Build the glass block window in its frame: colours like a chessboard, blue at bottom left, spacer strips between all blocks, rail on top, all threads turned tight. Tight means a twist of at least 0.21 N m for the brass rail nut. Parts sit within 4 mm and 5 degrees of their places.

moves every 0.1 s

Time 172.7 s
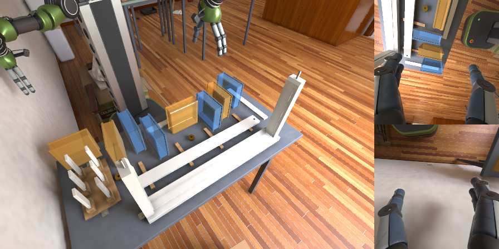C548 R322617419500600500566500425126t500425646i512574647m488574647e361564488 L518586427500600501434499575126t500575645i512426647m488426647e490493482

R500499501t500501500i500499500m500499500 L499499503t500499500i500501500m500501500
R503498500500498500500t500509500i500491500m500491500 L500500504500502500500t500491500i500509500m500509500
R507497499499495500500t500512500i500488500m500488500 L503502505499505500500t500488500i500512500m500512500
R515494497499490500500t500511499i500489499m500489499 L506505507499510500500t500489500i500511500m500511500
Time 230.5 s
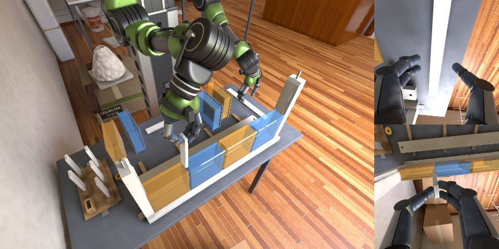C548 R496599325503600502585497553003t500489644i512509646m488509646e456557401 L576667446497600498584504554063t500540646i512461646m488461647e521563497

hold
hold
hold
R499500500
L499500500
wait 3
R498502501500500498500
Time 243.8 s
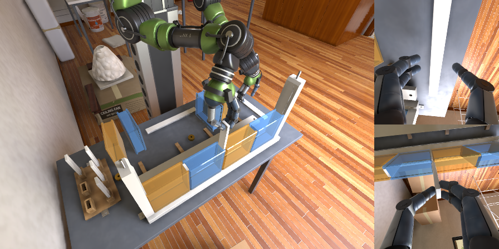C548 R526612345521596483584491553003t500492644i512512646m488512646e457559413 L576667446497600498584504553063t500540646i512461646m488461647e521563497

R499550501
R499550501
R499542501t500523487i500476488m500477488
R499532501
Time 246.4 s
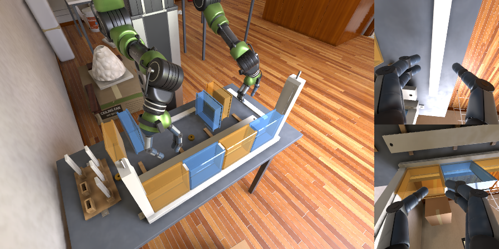C548 R479626333522595479584493554033t500475646i512524646m488524646e436564425 L576667446497600498584504553063t500540646i512461646m488461647e521563497

R431504485
R431505486498501500500
R432505486497501500500
R431506486
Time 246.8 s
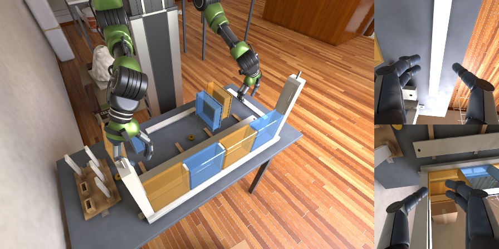C548 R457627327522595477584493554033t500475646i512524646m488524646e433564430 L576667446497600498584504553063t500540646i512461646m488461647e521563497

R432506486497500501500
R432507486
R434509487497500501500
R441511488
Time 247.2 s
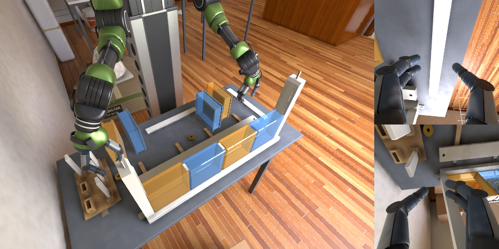C548 R435630321522594475584495554033t500475646i512524646m488524646e433564430 L576667446497600498584504553063t500540646i512461646m488461647e521563496

R450514491497500501500
R464514494
R477513497
R487509499
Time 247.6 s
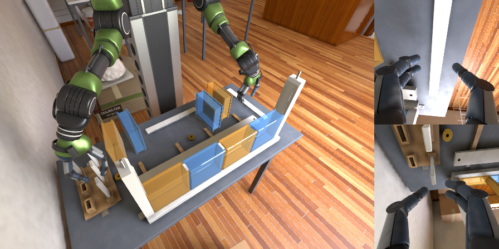C548 R424635318522594473584496554033t500475646i512524646m488524646e433564427 L576667446497600498584504553063t500540646i512461646m488461647e521563496

R494505500
hold
hold
R500500501
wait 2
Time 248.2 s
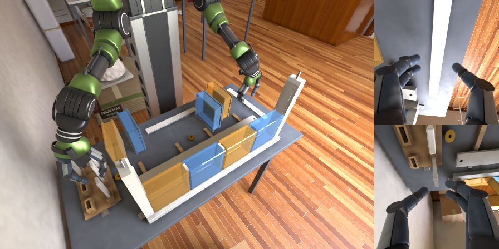C548 R423636318521594473584497554033t500475646i512524646m488525646e433564427 L576667446497600498584504553063t500540646i512461646m488461647e521563496

hold
R500507501t500505500i500495500m500496500
R500515501
R500521501499500500500t500505500m500496500
R500521500t500505500i500495500m500496500
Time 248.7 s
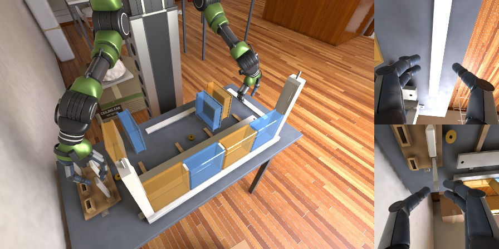C548 R423640318521594473584497554024t500479646i512520646m488521646e433564426 L576667446497600498584504553063t500540646i512461646m488461647e521563496

R500515501t500505500m500496500
R500508501t500505500i500495500m500496500
R500503501t500505500i500495500m500496500
Rt500505500i500495500m500496500
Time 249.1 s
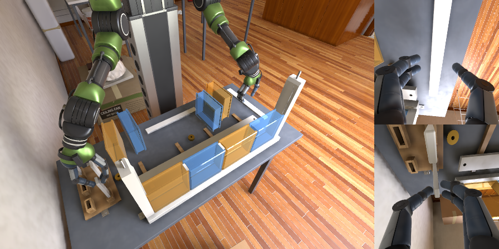C548 R423644318521594473584497554013t500485646i512515646m488516646e433564425 L576667446497600498584504553063t500540646i512461646m488461647e521563496

Rt500505500i500495500m500496500
Rt500505500i500495500m500496500
Rt500501500i500500499m500495500
Rt500506497i500496498m500497499
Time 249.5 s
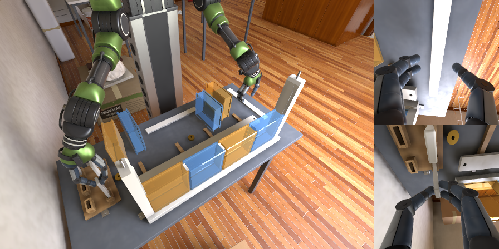C548 R423644318521594472584497554007t500488646i512512647m488513647e433564424 L576667446497600498584504553063t500540646i512461646m488461647e521563496

Rt500517491i500487494m500489495
Rt500526485i500479491m500482491
R500494501t500527484i500477489m500479490
R500484501m500479490
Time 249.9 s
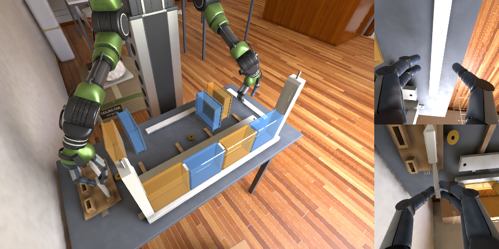C548 R423644318521594473584497554004t500491644i512511646m488512646e433564425 L576667446497600498584504553063t500540646i512461646m488461647e521563496

R502472502i500477489
R506461503
R518456508
R535456514
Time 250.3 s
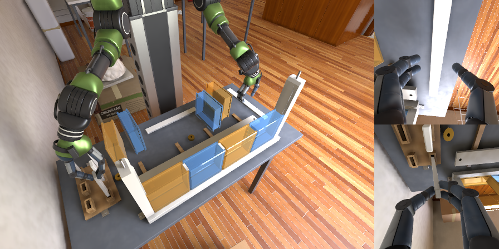C548 R425633319521594472584497554004t500491644i512511646m488512646e433564428 L576667446497600498584504553063t500540646i512461646m488461647e521563497

R551461519501500500500
R561466523
R565470525
R566473525
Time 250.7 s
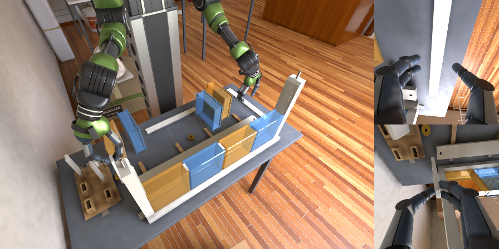C548 R443621326520594473584497554004t500491644i512511646m488512646e432564435 L576667446497600498584504553063t500540646i512461646m488461647e521563496

R566475526
R567476526
R567476526
R568476526501499499500
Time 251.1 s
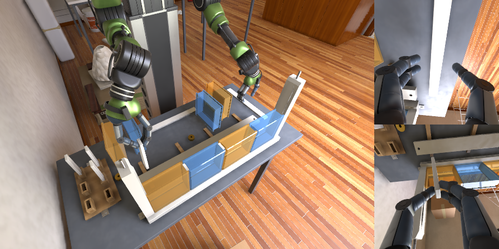C548 R464613334520594473584497554004t500491644i512511646m488512646e430564437 L576667446497600498584504553063t500540646i512461646m488461647e521563496

R568476526
R568476526
R568476526501500500500
R568477526
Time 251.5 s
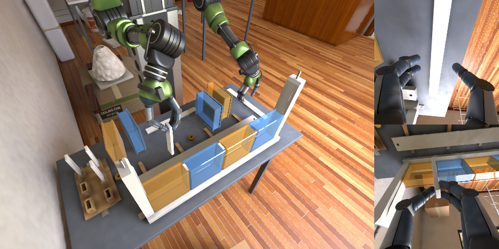C548 R486606343521594473584497554004t500491644i512511646m488512646e432564431 L576667446497600498584504553063t500540646i512461646m488461647e521563496

R569477526
R569479525501499500500
R570480524
R571483522
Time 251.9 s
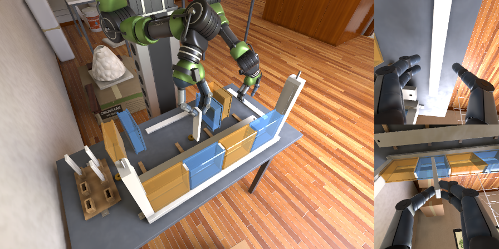C548 R508599352520594474584497554004t500491644i512511646m488512646e442563424 L576667446497600498584504553063t500540646i512461646m488461647e521563496

R572486521500500499500
R572490519
R573493518
R572495517500500499500
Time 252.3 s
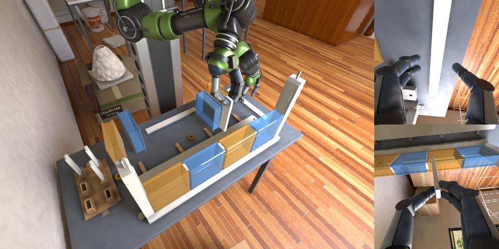C548 R532596359520594473584497554004t500491644i512511646m488512646e458560418 L576667446497600498584504553063t500540646i512461646m488461647e521563497

R568499516t500525486m500478489
R561503515499500499500
R548507512
R534509509
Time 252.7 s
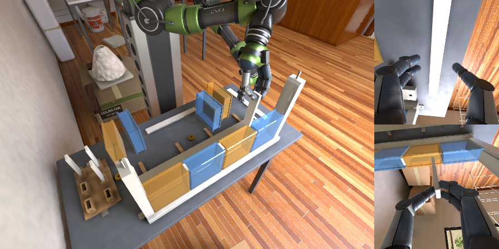C548 R553596364520594473584498554004t500491644i512511646m488512646e474553416 L576667446497600498584504553063t500540646i512461646m488461647e521563497

R520508506
R509506503
hold
R500502501500500499500
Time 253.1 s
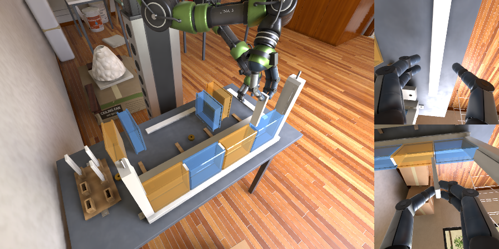C548 R558599365521594472584497554004t500491644i512511646m488512646e478551416 L576667446497600498584504553063t500540646i512461646m488461647e521563497

hold
hold
hold
R498499500
R498500500
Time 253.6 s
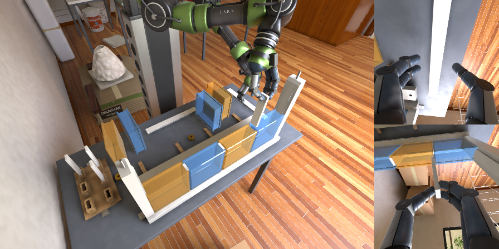C548 R558599365521594472584497554004t500491644i512511646m488512646e478551416 L576667446497600498584504553063t500540646i512461646m488461647e521563497

R497504500502501498500
R497509500503502496500
R497512500
R498512500
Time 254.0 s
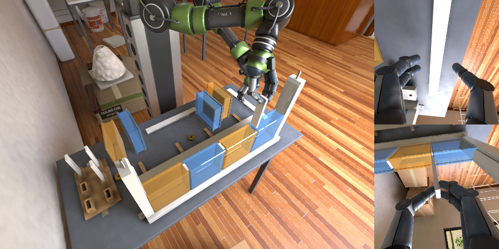C548 R558602365524594475585493553004t500491644i512511646m488512646e477552415 L576667446497600498584504553063t500540646i512461646m488461647e521563497

R498511500501500499500
R498509501
R499508501
R499506501
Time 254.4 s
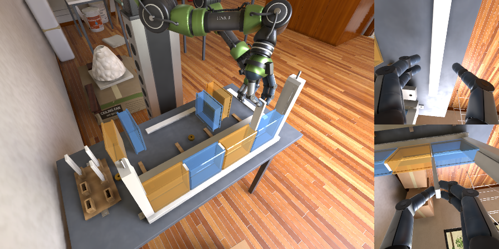C548 R558605365524594475585492553004t500491644i512511646m488512646e477552415 L576667446497600498584504553063t500540646i512461646m488461647e521563497

hold
R498502500
hold
hold
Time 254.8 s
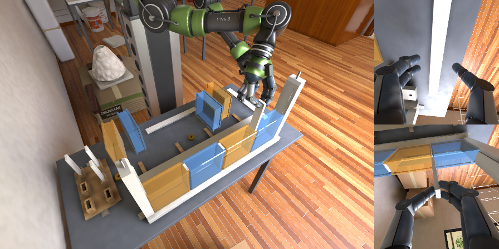C548 R558606365524594475585492553004t500491644i512511646m488512646e477552415 L576667446497600498584504553063t500540646i512461646m488461647e521563497

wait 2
R499499501
R499501501
R499508501499500499500
R499518501
R499532501499501499500
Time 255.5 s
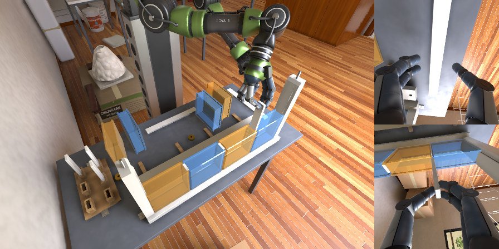C548 R558609365525594475585492553004t500491644i512511646m488512646e477552415 L576667446497600498584504553063t500540646i512461646m488461647e521563497

R499543501
R499549501
R499550501500500500500t500524487i500477488m500478488
R499542501
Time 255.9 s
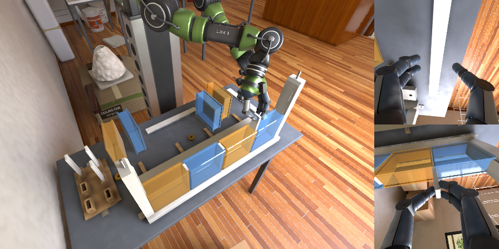C548 R558624365524593474585492552004t500491644i512511646m488512646e479551415 L576667446497600498584504553063t500540646i512461646m488461647e521563497

R499531500
R498518501
hold
hold
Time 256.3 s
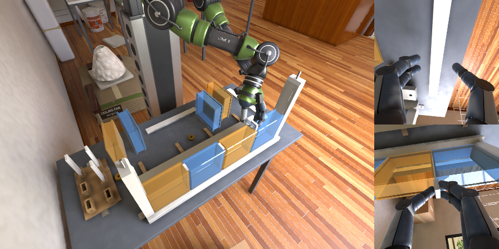C548 R558632365524593474585492552004t500491645i512511646m488512646e482549414 L576667446497600498584504553063t500540646i512461646m488461647e521563497

hold
hold
R499498500t500513494i500488495m500488495 L499508499t500492500i500508500m500508500
R499497500t500499500i500499500m500499500 L500517498t500488500i500512500m500512500
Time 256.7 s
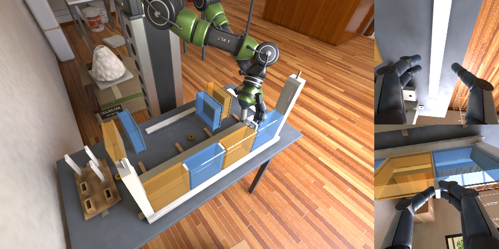C548 R558632366525593474585492552005t500490645i512511646m488512646e481549414 L576668446497600498584504553055t500536646i512464647m488464647e521563496

R499496500t500499500i500501500m500501500 L500523498t500488500i500512500m500512500
R499495500t500498500i500503500m500503500 L500522498t500487500i500512500m500512500
R499490500t500497500i500504500m500504500 L499516500t500495499i500503500m500503500
R500484501t500491500i500508500m500508500 L499509500t500486496i500510498m500510498
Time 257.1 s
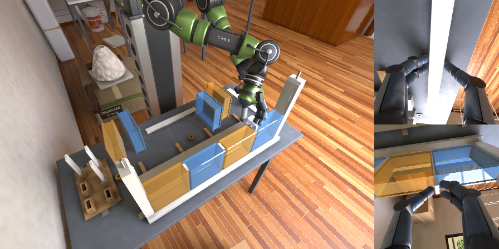C548 R558630365525593474585492552012t500486645i512515646m488516646e481550414 L576675445497600498584504553031t500523645i512475647m488476647e524564492

R499478501t500489500i500508500m500509500 Lt500498500i500502500m500502500
R499476501m500506500 Lt500490497i500508498m500508498
R499482500 L498502500t500484494i500513496m500513496
R499490500i500502500 Lt500482493i500514495m500514495
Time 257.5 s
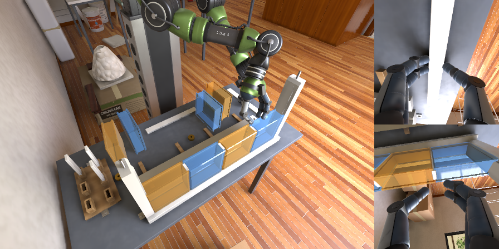C548 R558624366525593474585492552029t500476645i512522646m488523646e479551415 L576675446497600498584503554025t500520644i512478646m488478646e525564491

Li500513496
Lt500484494m500513496
Li500512496
hold
R497496501500499500500t500491500i500509500m500509500 L498497500499501500500t500485495
R493491502500496501500t500484500i500516500m500516500 L498489499499502500500
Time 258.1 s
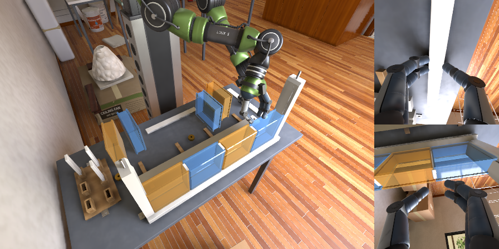C548 R558623366525593474585492552033t500474645i512525647m488525646e479551415 L576675445497600498584503553024t500520644i512478646m488478646e525564491

R481486506501492503500 L497478496499506500500
R466484512502486505500 L495467490500512500500
R450486517503482506500 L492459484499518500500
R439489521503480507500 L489456478499522500500
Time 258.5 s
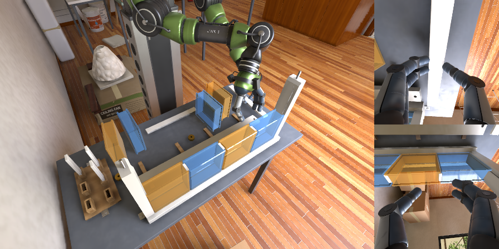C548 R550619368523595479578495563060t500461645i512538647m488538646e468557418 L575667443497600498590504544024t500520644i512478646m488478646e521563497

R433493522503480507500 L487454473499524500500
R431496523503480507500 L486455470499525500500
R431498523503480507500 L485456468499526500500i500511497m500512497
R432498524502480507500 L484458467498526500500
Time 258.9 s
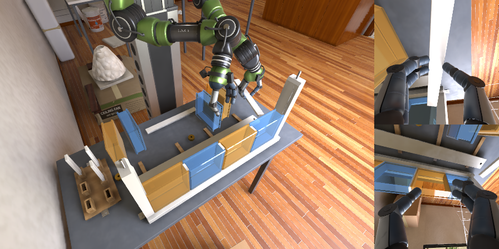C548 R527617375520597487562498579061t500460645i512539647m488538646e446563425 L571652433496600498598504517024t500520644i512478646m488478646e520563502

R436498522502481507500 L482460467498525500500
R442498520502483506500 L478463467498525500500t500487495m500512496
R453498517502486505500 L476465465498525500500t500487496
R465497513501489503500 L474467462498525500500t500488496i500511497
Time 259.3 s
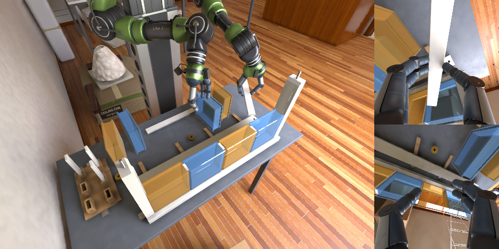C548 R508617381515599493545500589061t500460645i512539647m488539646e427564432 L565640422496600497599504489024t500519644i512478646m488478646e521562504

R477498509500493502500 L474470458498525500500m500511496
R488500505 L474473452498525500500i500510497
R495501502 L475477445499525500500t500488496m500510497
L476480439500525500500
